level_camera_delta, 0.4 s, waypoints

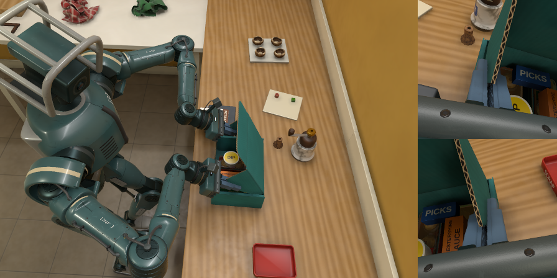R 97 918 482, 88 48 -5, -5 0 -100, 3. L 114 920 696, 88 47 -2, -2 -1 -100, 3. Base. Camera 1054, 1 81 59, 100 -1 0

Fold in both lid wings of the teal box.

R494514497498497488501 L495512501503503487501 B500499500
